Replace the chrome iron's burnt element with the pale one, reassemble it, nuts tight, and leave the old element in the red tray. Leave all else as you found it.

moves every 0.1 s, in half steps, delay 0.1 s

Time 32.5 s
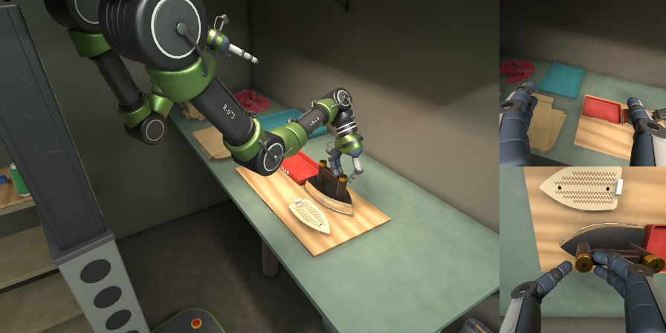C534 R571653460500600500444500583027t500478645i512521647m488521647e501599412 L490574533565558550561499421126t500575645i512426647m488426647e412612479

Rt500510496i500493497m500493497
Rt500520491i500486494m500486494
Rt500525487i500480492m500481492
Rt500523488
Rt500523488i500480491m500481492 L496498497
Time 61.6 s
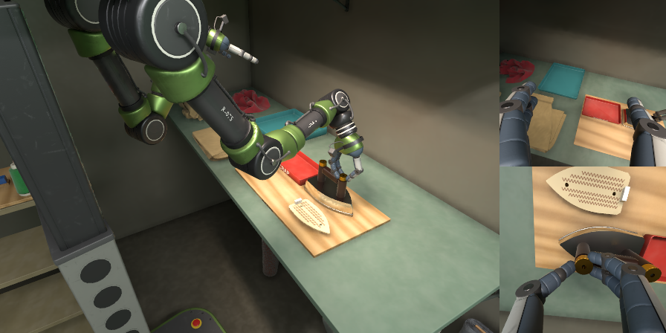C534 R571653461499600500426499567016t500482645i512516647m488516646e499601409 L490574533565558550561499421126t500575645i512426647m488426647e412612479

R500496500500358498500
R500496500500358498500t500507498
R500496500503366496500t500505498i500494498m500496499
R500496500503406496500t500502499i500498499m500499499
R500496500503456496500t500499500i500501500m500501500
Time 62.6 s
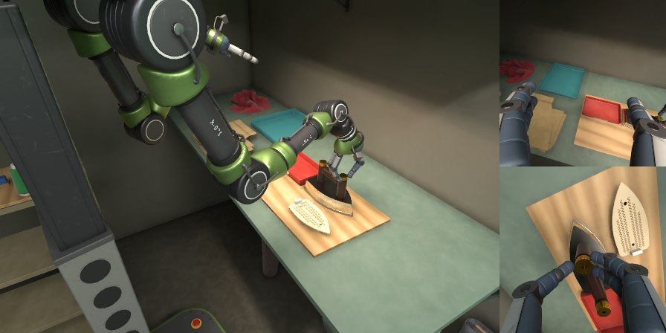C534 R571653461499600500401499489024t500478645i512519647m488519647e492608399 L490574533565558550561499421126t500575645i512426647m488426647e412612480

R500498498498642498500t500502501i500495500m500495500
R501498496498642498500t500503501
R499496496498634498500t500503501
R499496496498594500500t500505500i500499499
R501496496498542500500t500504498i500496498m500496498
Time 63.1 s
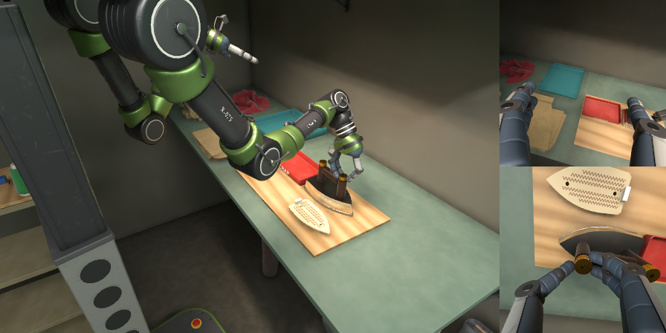C534 R571653461500600501439499579020t500480646i512517647m488517647e500600411 L490574533565558550561499421126t500575645i512426647m488426647e412612479

R500498498500472500500t500508497i500492497m500492497
R500498498500416500500t500511495i500488496m500488496
R500496498500380500500m500489496
R500496498500364500500t500507497i500491497m500493497
R500496498500360498500t500508497i500491497
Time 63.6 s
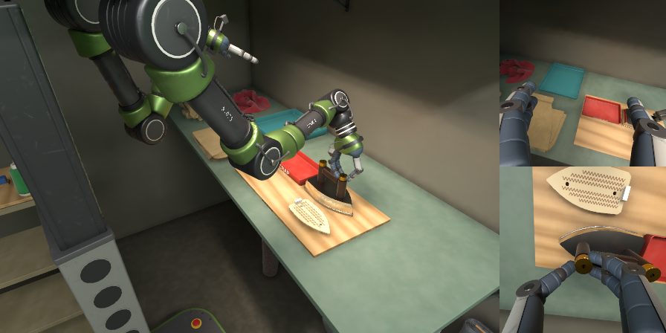C534 R571653461499600500426499567016t500483645i512516647m488515646e498601409 L490574533565558550561499421126t500575645i512426647m488426647e412612479

R500496498500358498500t500509497i500490497m500492497
R500496500500358498500t500511496i500489496m500491497
R500496500502366498500t500509497i500492497m500493498
R500496500503404496500t500503499i500497499m500498499
R502496498503456496500t500499500i500501500m500501500
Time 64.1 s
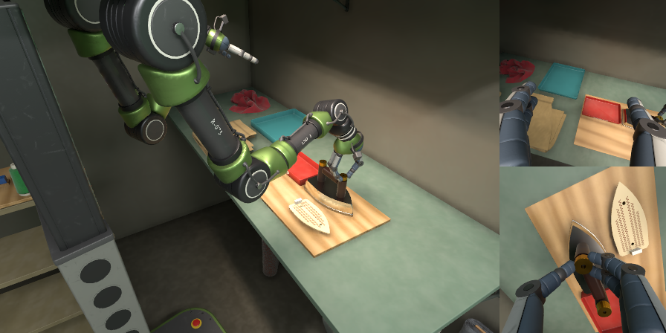C534 R571653461499600499404498471016t500482645i512516647m488515646e491608398 L490574533565558550561499421126t500575645i512426647m488426647e412612479

R500496498502528498500t500497500i500502500m500502500
R501498496502586500500t500496500i500503500m500503500
R501498496502622500500
R500498498500636500500
R500496498500640498500i500503499m500502499
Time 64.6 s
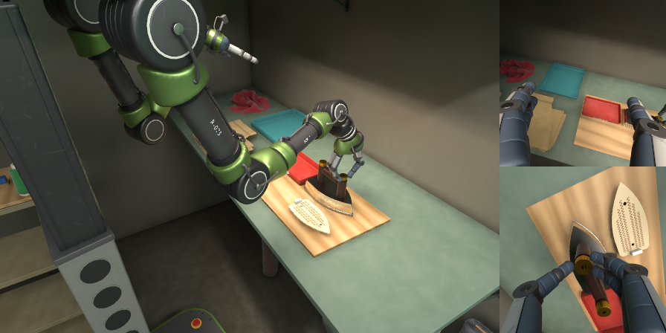C534 R571653461499600500401499490024t500478645i512519647m488519647e492608399 L490574533565558550561499421126t500575645i512426647m488426647e412612479

R498498498500642498500t500503501i500495500m500496500
R499498496498642498500
R498496498498634498500t500504500i500495500
R501496496498596500500t500501500i500499500m500499500
R501496496t500505498i500496498m500496498
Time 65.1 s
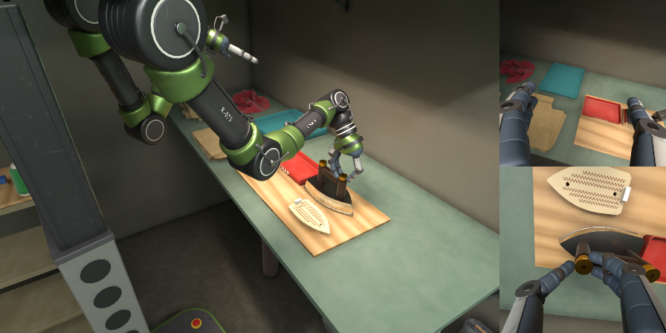C534 R571653460500600501439499579020t500480646i512517647m488517647e500600411 L490574533565558550561499421126t500575645i512426647m488426647e412612479

Rt500509496i500492497m500493497
R500498498500504500500t500512495i500489496m500490496
hold
Ri500489496m500490497
hold
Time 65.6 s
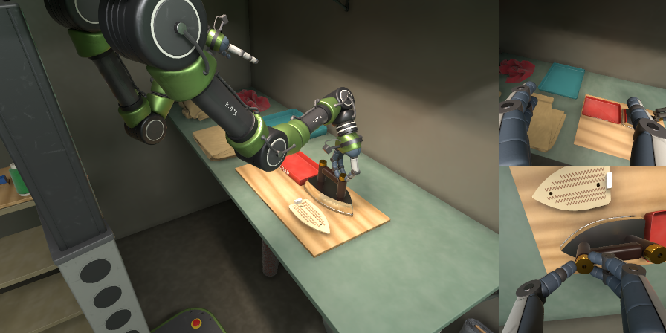C534 R571653460500600499459501591016t500483644i512517647m488517646e503597414 L490574533565558550561499421126t500575645i512426647m488426647e412612479

R500498500502474500500
R500498500502430500500
R500498500502390500500
R500496500500368500500t500508497i500490496m500492497
R500496500500362498500t500506498i500492497m500494498
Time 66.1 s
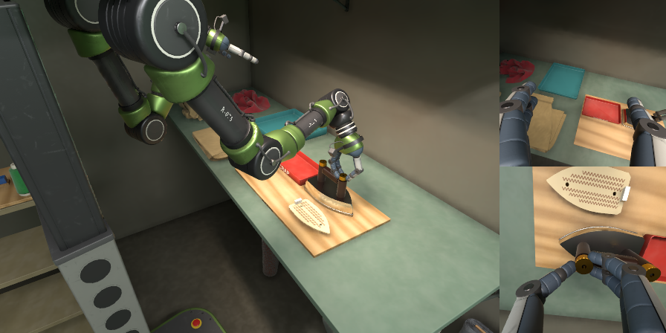C534 R571653460499600500426499567016t500483644i512516647m488516646e500600410 L490574533565558550561499421126t500575645i512426647m488426647e412612479

R500498500500360498500t500507498
R500498500500360498500t500507498
R500498500500358498500
R500496500501384496500t500504499i500496499m500497499
R500496500503426496500t500501500i500499500m500500501
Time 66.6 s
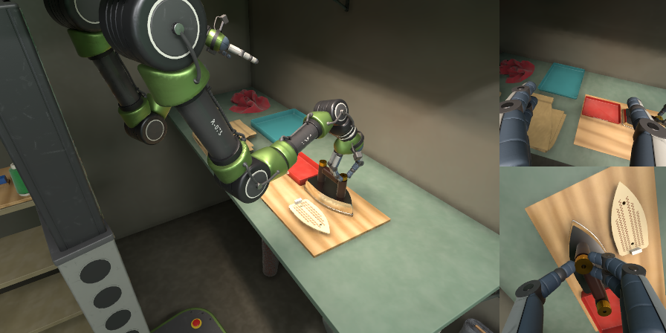C534 R571653461499600499404498471017t500482645i512516646m488516646e492608399 L490574533565558550561499421126t500575645i512426647m488426647e412612479

R500498498502492498500t500498500i500501500m500501500
R500498498500558500500t500497500i500502500m500502500
R499500496500606500500t500496500i500503499m500503499
R499498496500632500500
R500498498500640498500t500499500i500503500m500503500
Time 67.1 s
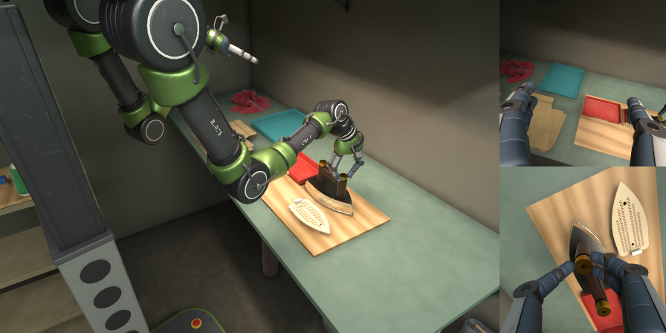C534 R571653461499600500401499489024t500479645i512519647m488519647e492608398 L490574533565558550561499421126t500575645i512426647m488426647e412612480

R500496498498642498500
R500496498498642498500t500503500i500496500m500496500
R499496496498642498500t500503501i500495500
R499496496498616498500t500503501i500495500m500495500
R499496496498572500500t500499500i500499500m500499500
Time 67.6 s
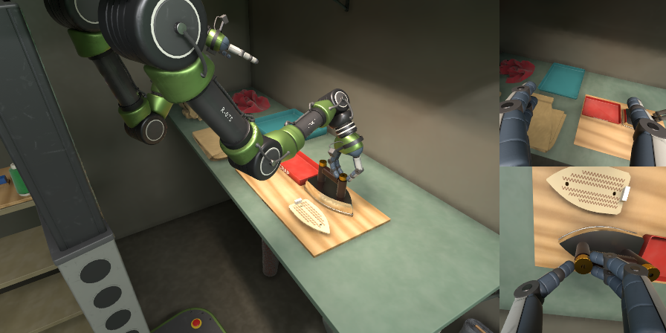C534 R571653461500600501440499580021t500480645i512518647m488518646e500601410 L490574533565558550561499421126t500575645i512426647m488426647e412612479

R501498496498506500500t500504498i500497499m500497499
R500498498500442500500t500508496i500493497m500494497
R500498498500394500500t500508497
R500498498500370500500m500495498
R500496498500362498500
